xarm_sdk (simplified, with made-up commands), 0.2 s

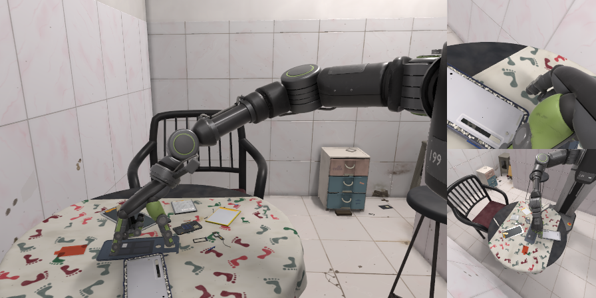R 595 -109 45, -15 27 -95, 93 36 -4, 61, tips 16 -2 113, 17 100 109, 6 50 70, -12 47 63, -26 44 58. Camera 399 429 383, 6 -96 -26, -100 -6 -1
arm.set_servo_cartesian([595.4, -109.4, 44.7, -177.6, -18.0, 110.6])
arm.set_gripper_position(621)
arm.move_thumb(16.4, -2.3, 113.3)
arm.move_index(17.4, 100.2, 109.0)
arm.move_middle(6.3, 49.6, 70.4)
arm.move_ring(-12.0, 46.5, 63.2)
arm.move_little(-25.8, 44.1, 58.0)

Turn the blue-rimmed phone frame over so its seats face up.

arm.set_servo_cartesian([595.1, -110.2, 34.8, -177.7, -18.0, 110.7])
arm.set_gripper_position(628)
arm.move_thumb(16.3, -2.6, 113.8)
arm.move_index(17.4, 100.3, 109.1)
arm.move_middle(6.3, 49.8, 70.2)
arm.move_ring(-12.0, 46.5, 63.3)
arm.move_little(-25.8, 44.2, 58.2)
